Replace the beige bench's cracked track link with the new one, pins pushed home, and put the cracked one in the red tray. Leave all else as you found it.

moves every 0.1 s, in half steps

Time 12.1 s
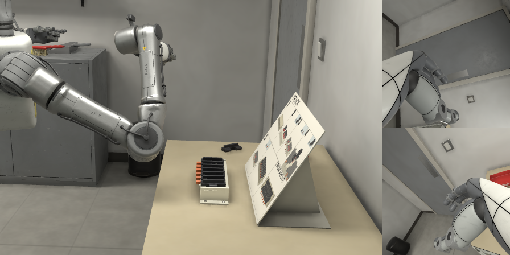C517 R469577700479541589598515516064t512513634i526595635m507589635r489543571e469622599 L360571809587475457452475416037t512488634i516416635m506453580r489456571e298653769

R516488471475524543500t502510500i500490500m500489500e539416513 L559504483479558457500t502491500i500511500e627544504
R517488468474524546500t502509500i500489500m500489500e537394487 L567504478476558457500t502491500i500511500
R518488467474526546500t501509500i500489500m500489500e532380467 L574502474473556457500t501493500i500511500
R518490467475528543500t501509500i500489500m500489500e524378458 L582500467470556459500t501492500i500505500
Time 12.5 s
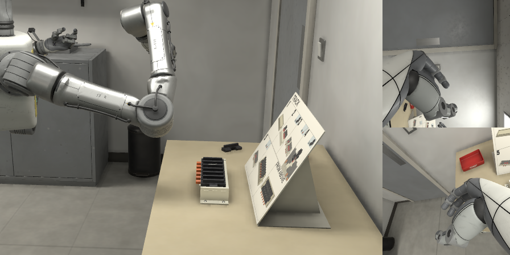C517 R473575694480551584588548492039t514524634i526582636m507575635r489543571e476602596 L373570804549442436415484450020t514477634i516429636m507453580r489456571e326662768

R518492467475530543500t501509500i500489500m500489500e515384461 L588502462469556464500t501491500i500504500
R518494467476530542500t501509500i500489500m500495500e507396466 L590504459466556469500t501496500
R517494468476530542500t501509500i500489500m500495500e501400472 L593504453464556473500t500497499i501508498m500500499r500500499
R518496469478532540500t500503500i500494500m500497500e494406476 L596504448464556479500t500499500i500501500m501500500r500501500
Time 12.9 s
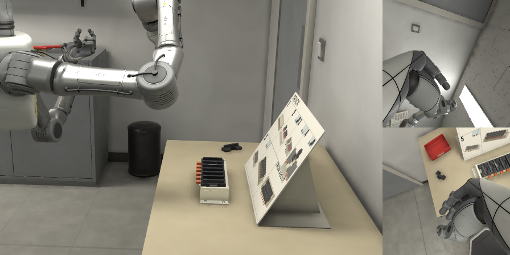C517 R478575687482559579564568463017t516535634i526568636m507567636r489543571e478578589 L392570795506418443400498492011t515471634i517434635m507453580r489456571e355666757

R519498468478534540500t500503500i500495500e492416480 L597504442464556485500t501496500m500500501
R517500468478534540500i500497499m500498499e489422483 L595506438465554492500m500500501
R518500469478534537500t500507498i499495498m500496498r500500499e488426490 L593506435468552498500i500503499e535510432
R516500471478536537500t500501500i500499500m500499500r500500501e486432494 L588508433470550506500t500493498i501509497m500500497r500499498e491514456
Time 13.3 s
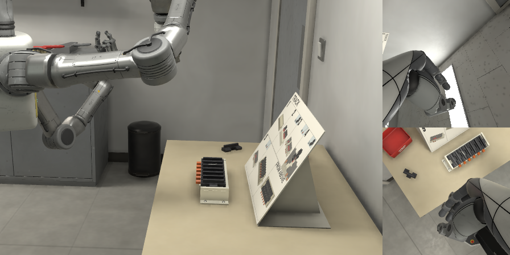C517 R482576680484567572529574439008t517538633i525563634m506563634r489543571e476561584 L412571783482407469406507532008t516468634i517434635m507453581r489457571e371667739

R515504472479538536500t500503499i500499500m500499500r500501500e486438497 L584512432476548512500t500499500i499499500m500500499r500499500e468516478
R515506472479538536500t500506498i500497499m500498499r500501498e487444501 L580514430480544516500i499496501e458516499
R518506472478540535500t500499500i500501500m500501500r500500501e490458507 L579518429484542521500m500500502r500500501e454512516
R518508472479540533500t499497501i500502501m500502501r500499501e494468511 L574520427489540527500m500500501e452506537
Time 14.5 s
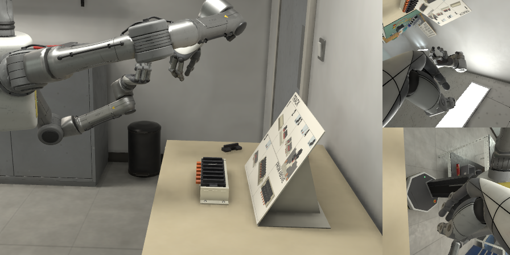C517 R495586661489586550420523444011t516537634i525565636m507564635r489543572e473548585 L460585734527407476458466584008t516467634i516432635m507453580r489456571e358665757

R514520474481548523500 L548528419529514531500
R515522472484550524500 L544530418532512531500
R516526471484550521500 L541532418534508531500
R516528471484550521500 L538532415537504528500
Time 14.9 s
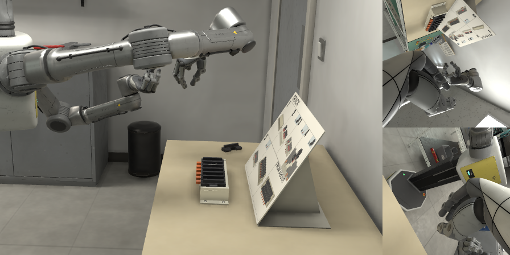C517 R499591655492590542403502477011t516537634i525565636m507564635r489543572e473553581 L471593714543422455475441577008t516467634i516432635m507453580r489456571e364655770

R516528474482550519500 L534532413539504524500
R516528474484552518500 L531534413540502522500
R515530472485552517500e492508474 L530534415542500521500
R516530471485552514500e490506471 L528534413542498518500
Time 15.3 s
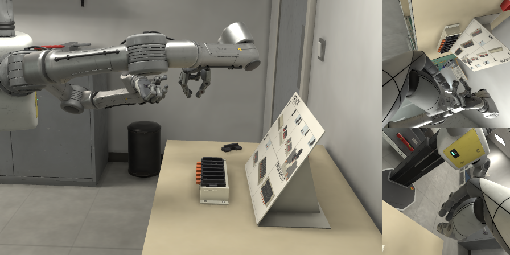C517 R504598649494594533402488516011t516537634i525565636m507564635r489543572e471556575 L479602694553445436487420558008t516467634i516432635m507453580r489456571e377639782

R515530472485552514500 L527534415543498517500
R515534472485554514500 L524536412543496517500
R515536472486554511500 L521536412542494515500
R516536471487554509500 L518536411544492511500
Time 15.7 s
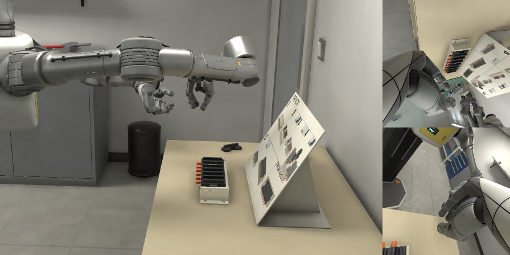C517 R508606642496597524418483555011t516537634i525565636m507564635r489543572e468558567 L485611673559471425495406533008t516467634i516432635m507453580r489456571e398612786

R516538471487556509500 L514536410544492508500e599396442
R515538472487556507500 L513536408544490508500
R515540475487554504500 L511536407542488507500
R515540475487552504500 L510536406541488506500
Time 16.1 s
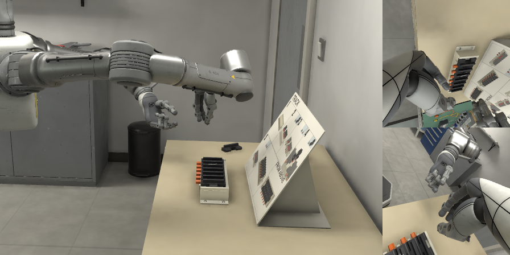C517 R513616636498599514449487585011t516537634i525565636m507564635r489543572e463558559 L488621652565496424497400503008t516467634i516432635m507453580r489456571e417596770

R515542475489552502500 L510538406541488506500
R515544478490548501500 L510540408538488505500
R512544481490544501500 L510540414535490505500
R510542485492536500500 L512544428530490505500e533478384
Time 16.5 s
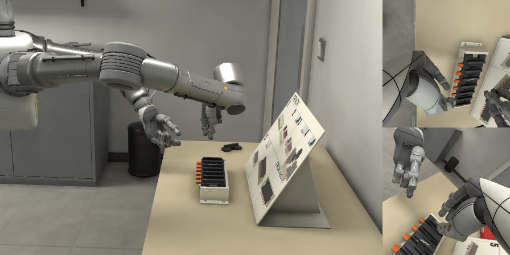C517 R516626630499600507481493598011t516537634i525565636m507564635r489543572e459559553 L491632633570518431502403477008t516467634i516432635m507453580r489456571e430591743

R509540489493528498500 L516546444525492504500
R507534493496520498500 L517548462518494502500
R504530496497514500500 L518544478510496502500
R503524497497510500500 L516536491504498502500
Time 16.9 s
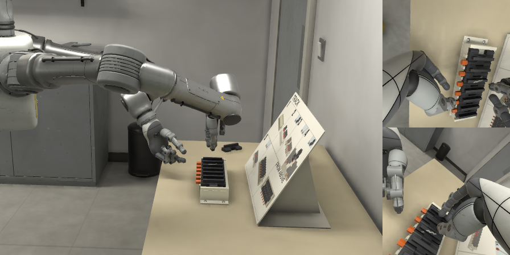C517 R518634628499600504496496600011t516537634i525565636m507564635r489543572e458560551 L496642626572526436504406466008t516467634i516432635m507453580r489456571e433590726

R501518499 L511530498
R499512499 L507520502
R497508500 L504510502
L499504501
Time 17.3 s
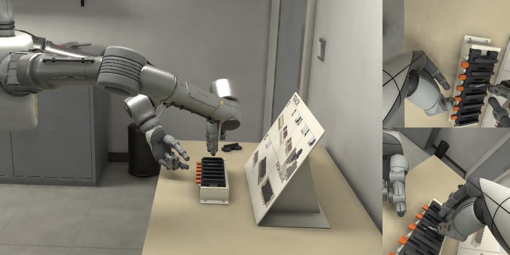C517 R519637628500600503497497600011t516537634i525565636m507564635r489543572e458562551 L498647625572527436504406466008t516467634i516432635m507453580r489456571e433593724

R497498503
hold
L499496501
hold
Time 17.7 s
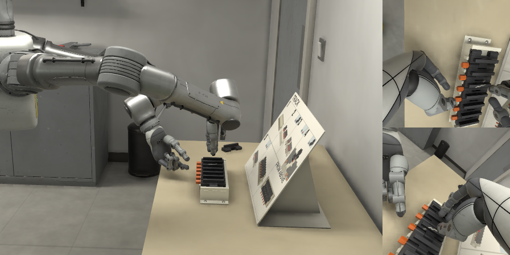C517 R519636628500600503497497600011t516537634i525565636m507564635r489543572e459562551 L498647626572527436504406466008t516467634i516432635m507453580r489456571e433594724

hold
R496496501 L496496501
R494496503 L494494503
R494496503
hold
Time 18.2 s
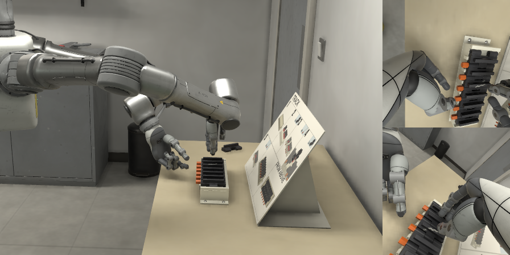C517 R519636628500600503497497600011t516537634i525565636m507564635r489543572e458562551 L498646626572527436504406466008t516467634i516432635m507453580r489456571e433593725

hold
R499502499 L500504500
R499510499 L504510499
R500522497 L513518496500502500500
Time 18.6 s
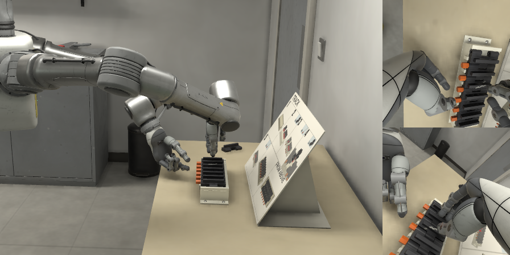C517 R519638628500600503497497600011t516537634i525565636m507564635r489543572e459562551 L499648625572527436504406466008t516467634i516432635m507453580r489456571e433594724

R502528496 L519522496
R500528497 L520520498e499508482
R499526499 L518514499e501498483
R499520499 L516506499e502492482
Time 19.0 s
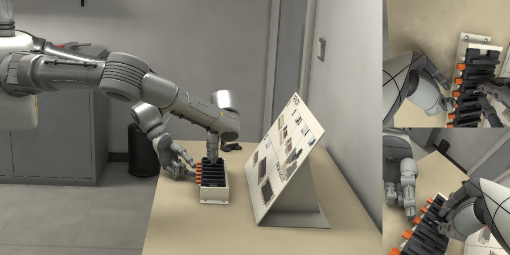C517 R519645627500600503497497600011t516537634i525565636m507564635r489543572e460565552 L504653624572527436504406466008t516467634i516432635m507453580r489456571e433595721

R497514500 L514500500e502490484
R497510500 L510496502
R496506501 L506498503
L501498501
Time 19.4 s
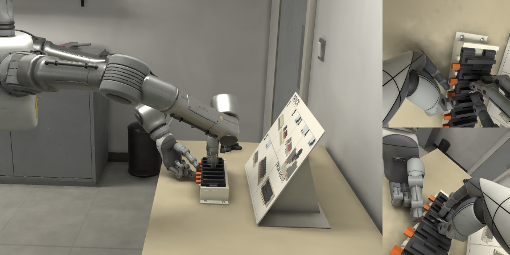C517 R519647627500600503497497600011t516537634i525565636m506563635r489543572e460567552 L506653624572527436504406466008t516467634i516432635m507453580r489456571e433594719

hold
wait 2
Lt500499500i500501500
Rm501502501 Lt501496500i501504500
hold
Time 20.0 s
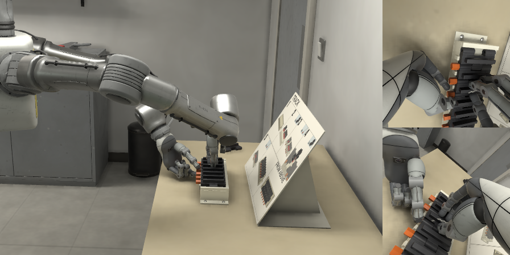C517 R519647627500600503497497600011t516537634i525565636m507563635r489543572e460567552 L506653624572527436504406466006t516466634i517433635m507453580r489456571e433594719

Lt501496500i501505500
Lt500501500i500504500
Li500504500
hold
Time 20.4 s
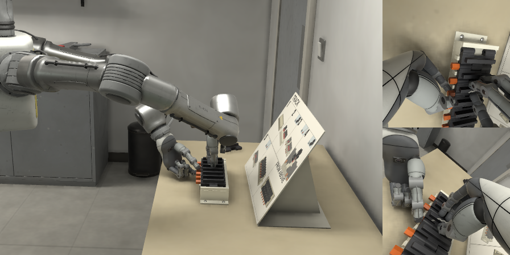C517 R519647627500600503497497600011t516537634i525565636m507564635r489543572e460567552 L506653624572527436504406466003t516465634i517438636m507453580r489456571e433594719

Lt501487497i502511496m500500498r500500499
Rm500503501 Lt503474491i504522490m500500496r500500497
Lt504466485i506530483
Lt503468486m500500497r500500497
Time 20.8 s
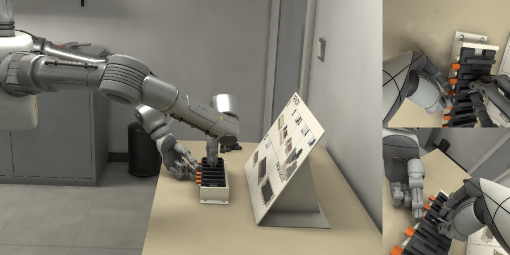C517 R519647627500600503497497600011t516537634i525565636m507564635r489543572e460567552 L506653624572527436504406466000t517462634i519441635m507453577r489456569e433594719

L493498501t504468486i505530484m500500497r500500497
L487498501t504468486m500500497r500500497
L477496502t504468485m500500497r500500497
L472496502t504468485m500500497r500499497
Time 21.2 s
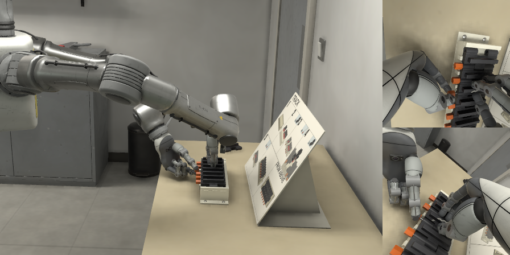C517 R519647627500600503497497600011t516537634i525565636m507564635r489543572e460567552 L504652624572527436504406466000t517462634i518441635m507453574r489456565e433593720

Rm499503501 L466498502t504468485m500500497r500499497
L460498502t503469486m500500497r500499497
L462498503t503469486m500500497
L469498502t503469486m500499497r500499498
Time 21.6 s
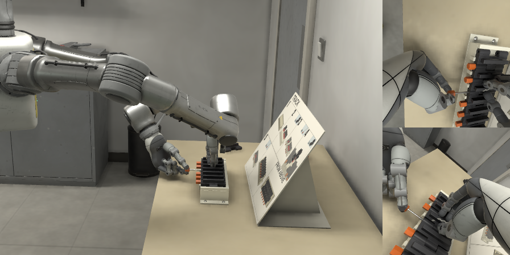C517 R519647627500600503497497600011t516537634i525565636m506564635r489543572e460567552 L497652625572527436504406466000t517462634i518441635m507453570r489455562e433593723

L476498501t503468486
L484498501t503468486r500499499
Rm501503501 Lt503468486
Lt503468486
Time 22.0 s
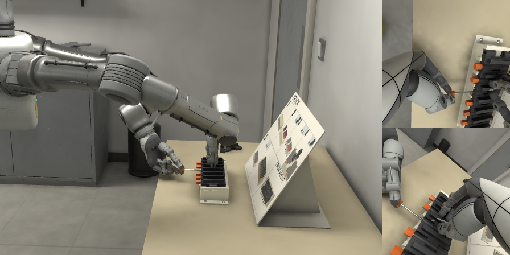C517 R519647627500600503497497600011t516537634i525565636m506564635r489543572e460567552 L494652625572527436504406466000t517462634i518441635m507452568r489454560e433593724

Lt503468486
L496498501t503468486
Lt503468486
Lt503468486
Lt503468486
Lt503468486
Lt503468486
Lt503468486
Lt503468486
Lt503468485
Lt503468485
Lt503468486
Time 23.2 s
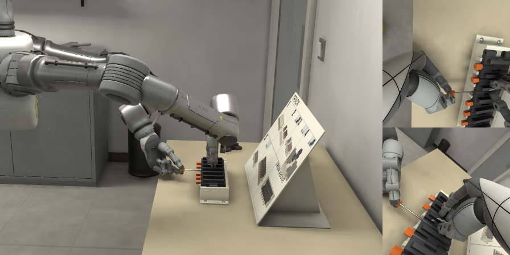C517 R519647627500600503497497600011t516537634i525565636m507564635r489543572e460567552 L494652625572527436504406466000t517462634i518441635m507452568r489454560e433593724

Lt503468486
Lt503468486
Lt503468485
Lt503468485
Rt500501501i500497500m500500501 Lt502477491i504522490
Rt501504500i500494500m500496500 Lt500493498i501507498
Rm500495500 Lt500501500i500499500
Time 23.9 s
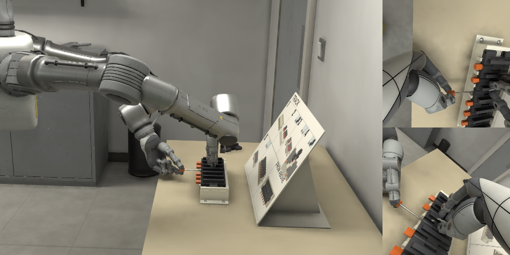C517 R519647627500600503497497600007t516538635i526561636m507562636r489543572e460567552 L494652625572527436504406466001t516462634i518440635m507452568r489454560e433593724

Rt501506500i500494500m500494500
Rt500501500i500499499m500495500
Rt500504499i499496499m500498499 Lt500500499i500500499
Rt501510496i498494497m500497497r500501498 Lt500503500i500497500
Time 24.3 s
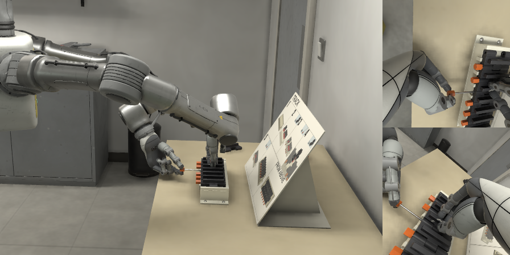C517 R519647627500600503497497600005t517539635i526560636m507559636r489543571e460567552 L494652625572527436504406466003t516464634i518438635m507452568r489454560e433593724

Rt502516494i498491497m499494496r500500497 Lt499505500i499494500m500500502r500501504
Rt502517494i498490496m499493496r500500497 Li499494500m500500505r500501506
Rt501516495r500500497 Lt500501500i499496500m500503506r500501506
Rt501516495r500500497 Lm500501507r500501506
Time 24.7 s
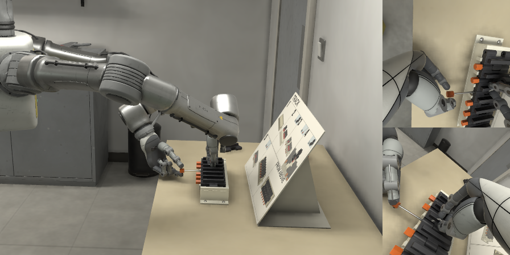C517 R519647627500600503497497600003t517540634i526559636m507559635r489544567e460567552 L494652625572527436504406466009t516468634i517432635m507453573r489455566e433593724

Rt501516495r500500497 L500498506m500499504r500501505
Rt501516495r500500497 L505498511m499499504r500501504
Rt501516494r500501497 L511498520
Rt501516494r500501497 L516498526m500501503
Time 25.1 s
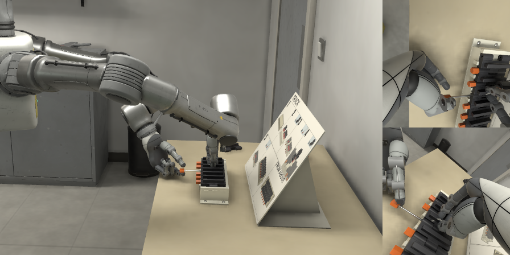C517 R519647627500600503497497600003t517540634i526560636m507559635r489544564e460567552 L496652627572527436504406466009t516467634i517432635m506453578r489456571e433593725

Rt501516494r500501497 L523498528m500500502
Rt501516495r500501498 L529498525m500500502
Rt501516495r500501498 L531496515
Rt501516494r500502499 L531496509
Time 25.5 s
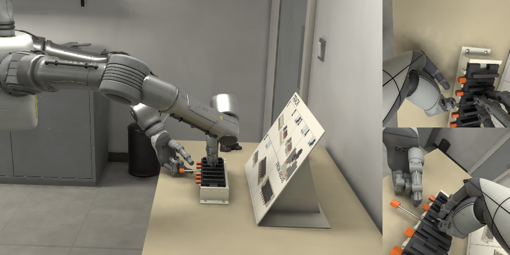C517 R519647627500600503497497600003t517540634i526559636m507559635r489545561e460567552 L502652632572527436504406466009t516467634i517432635m507453580r489456571e433593728

Rt501516494 L524498505
Rt501516494 L516498502
Rt501516494 L508496500
Rt501516494 L504496502
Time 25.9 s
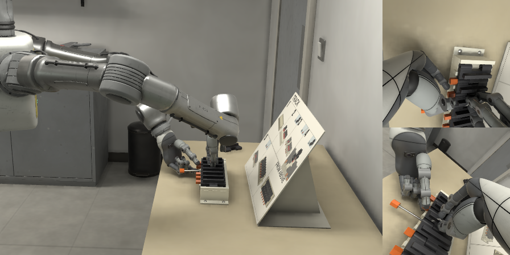C517 R519647627500600503497497600003t517540634i526559636m507559635r489547560e460567552 L506652632572527436504406466009t516467634i517432635m507453580r489456571e433593726

Rt501516494 L500498500
Rt501516495
Rt501516495
Rt501516494
Rt500516494 Lt500499500i500501500
Rt500516494 Lt500496500i500504500
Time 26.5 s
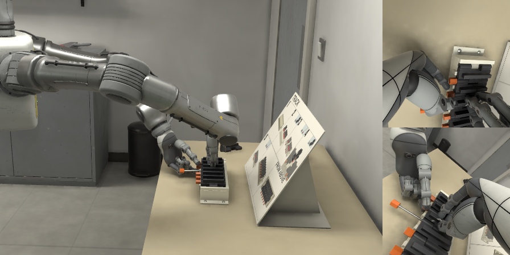C517 R519647627500600503497497600003t517540634i526559636m507559635r489547560e460567552 L506653632572527436504406466008t516467634i517432635m507453580r489456571e433593726

Rt500516494
Rt500516494 Lt500496500i500504500
Rt500516494 Lt500496500i500504500
Rt500516494 Lt500501500i501504500
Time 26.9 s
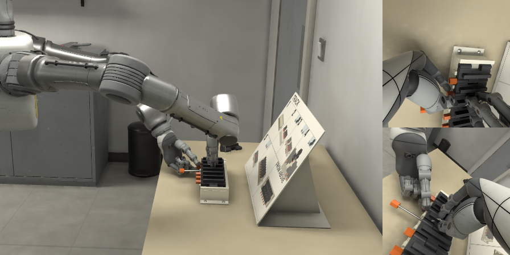C517 R519647627500600503497497600003t517540634i526559636m507559635r489547560e460567552 L506652632572527436504406466002t516463634i517437635m507453580r489456571e433593726

Rt500516494 Li501504500
Rt500516494 Li501505500
Rt500516495 Lt501491498i501507498m500500499
Rt500516495 Lt502478493i503518492m500500497r500500497
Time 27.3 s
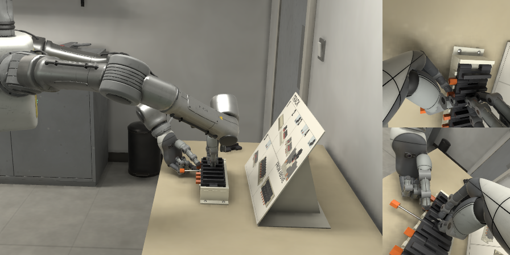C517 R519647627500600503497497600003t517540634i526559636m507559635r489547560e460567552 L506653632572527436504406466001t516464634i518441636m507453580r489456571e433593726

Rt500516495 Lt504467486i505528484m500500496
Rt500516494m500494497 Lt504467485i506529483r500500497
Rt500516494 Lt504468486i506530484m500500497r500500497
Rt500516494 L491496503t504468486m500500497r500500497
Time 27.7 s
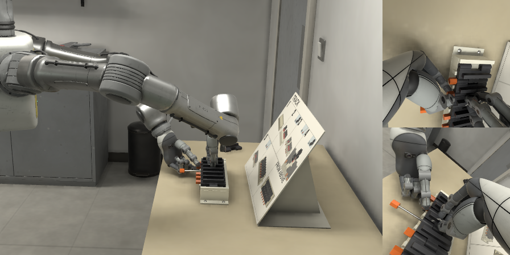C517 R519647627500600503497497600003t517540634i526559636m507559635r489547560e460567552 L506653632572527436504406466000t517462634i518441635m507453576r489456567e433593726

Rt500516494 L486496502t503468486m500500497r500500497
Rt500516495 L474498502t503468486i506530484m500500497r500499497
Rt500516495 L466498502t503468486m500500497r500499497
R497498500t500516495 L459498503t503468486m500500497r500499497
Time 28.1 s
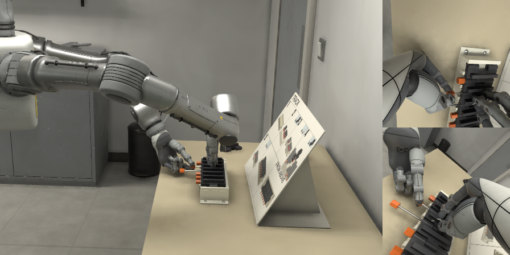C517 R519647627500600503497497600003t517540634i526559636m507559635r489547560e460567552 L501652632572527436504406466000t517461634i518441635m507453572r489455563e433593728

Rt500516494 L456498503t503468486m500500497r500499497
Rt500516494 L453498503t503469486m500500497
Rt500516494 L453498503t503469486m500499497r500499499
Rt500516494 L458498501t503469486r500499499
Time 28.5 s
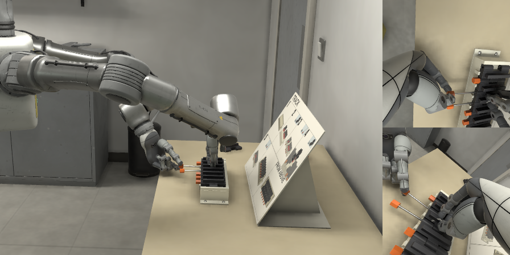C517 R519647627500600503497497600003t517540634i526559636m507559635r489547560e460567552 L492652632572527436504406466000t517461634i518441635m507452568r489454561e433592731

Rt500516494 L465498500t503469486
Rt500516494i498491497 L474500502t503469486
Rt500516494 L484500501t503469486
Rt499516495 L492498500t503469486
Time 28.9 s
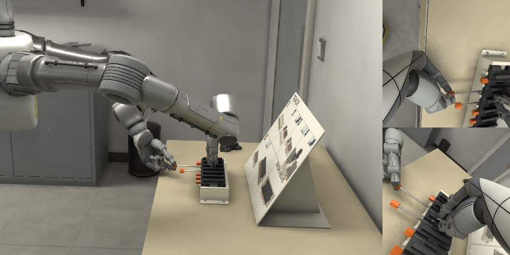C517 R519647627500600503497497600003t517540634i526560636m507559635r489547560e460567552 L487652632572527436504406466000t517461634i518441635m507452568r489454560e432593733

Rt499516494 Lt503469486
Rt499516494 Lt503469486
Rt499516494 Lt503469486
Rt499516494 Lt503469486
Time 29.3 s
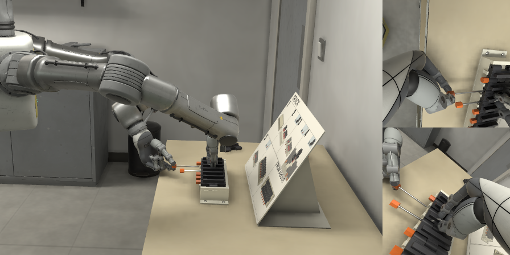C517 R519647627500600503497497600003t517540634i526559636m507559635r489547560e460567552 L487652632572527436504406466000t517461634i518441635m507452568r489454560e432593733

R499492501t499516494 L494494503t503469486
R499486501t499516494 L493490504t503469486
R497478500t499516494 L488482508t503469486e503482503
R496470501t499516494 L484476512t503468486e501482510
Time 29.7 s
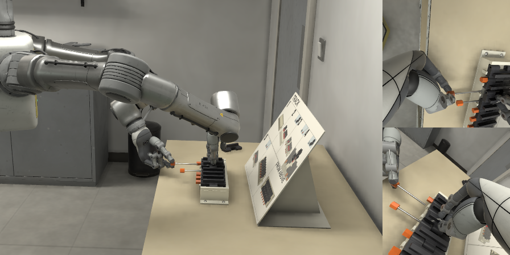C517 R520644627500600503497497600003t517540634i526559636m507559635r489547560e460566552 L486650633572527436504406466000t517461634i518440635m507452568r489454560e433591734

R496464501500502500500t499516494 L485470522500496500500t503468486e499482520
R496460504500504500500t499516495 L489470538500494500500t503468486
R495458515503508500500t499516495 L493474554500490500500t503469485
R495456530507518499500t499516495 L496476566500488500500t503469485
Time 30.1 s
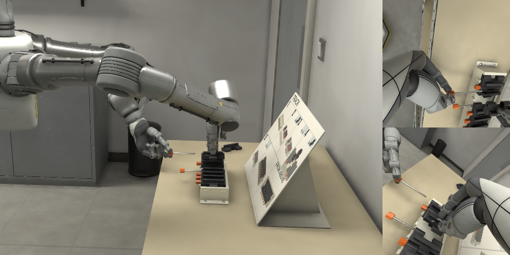C517 R519637628500600504500496600003t517540634i526559636m507559635r489547560e458562551 L484645641574527439506406466000t517461634i518440635m507452568r489454560e432587740

R494456549511532498500t499516494 L500480576500486500500t502469486
R495458565516542496500t499516494 L500484582500486500500t502469486
R506462577519550496500t499516494m499494498 L499492589500484500500t502469486
R519470581519554494500t499516494 L498496595500484500500t502469486e475490564
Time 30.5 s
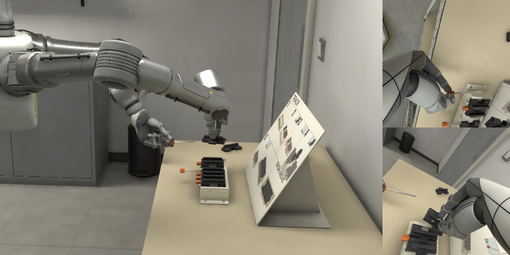C517 R521628643505599515534484593003t517540634i526559636m507560635r489547560e457558550 L484642661581527448510406467000t517461634i518440635m507452568r489454560e428585754

R536480585519556491500t499516494 L501498598500484500500t502469486
R547488585517554489500t499516495 L503498596500484500500t502469486
R555494585517552489500t499515495m500493497 L503498596500482500500t502469486
R565498581516550485500t499515494e548418642 L500498596501482499500t502469486
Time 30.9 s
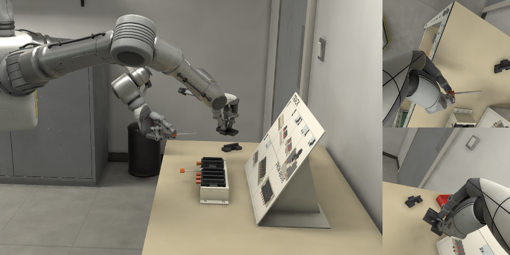C517 R532626662519595523565470570003t517540634i526559636m507559636r489547560e464546565 L486642683587527459514406468000t517461634i518440635m507452568r489454560e421583768

R576504572512548483500t499516494e545446644 L498498598501484499500t502469486
R583512562506546483500t499516494e544488634 L500498596500484500500t502469486
R586518559506542483500t499516495e542524615 L501498595500484500500t502469486
R589522557506542483500t499516495e541552605 L501498592500484500500t502469486
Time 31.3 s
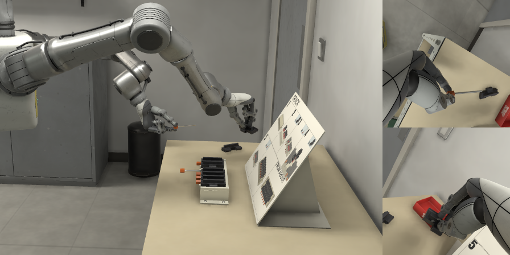C517 R551629676535591521580459544003t517540634i526559636m507559636r489547560e472541592 L486642704591527469517406470000t517461634i518440635m507452568r489454560e412581781

R589524557505538485500t499516495e538572596 L502498584500484500500t502469486
R589528554502536484500t499516494e534590589 L501498571500486500500t502469486
R590530552502534484500t499516494e530610587 L500498552500490500500t502469486
R589530548502532484500t499516494m499493496e520622586 L499500531t502469486
